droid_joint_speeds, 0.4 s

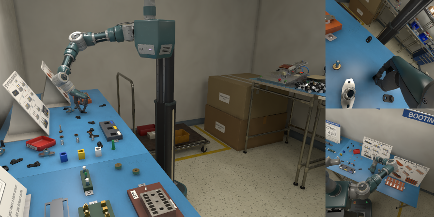R joints 78 49 -118 82 -59 73 44, 412 -241 925, 3 4 -100, -90 43 -1, 0, tips 16 36 124, 17 56 125, 7 45 62, -10 43 56, -22 41 51. Torso joints 880. Base. Camera 1176 1066 1389, -72 -62 -30, -65 76 1

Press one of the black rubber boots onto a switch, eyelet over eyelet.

[0.00, 0.00, 0.00, -0.02, 0.00, 0.01, -0.01, 1.00, 0.000, 0.000, 0.000, 0.000, 0.000, 0.000, 0.000, 0.000, 0.000, 0.000, 0.000, 0.000, 0.000, 0.000, 0.000, 0.000, 0.000, 0.000, 0.000]
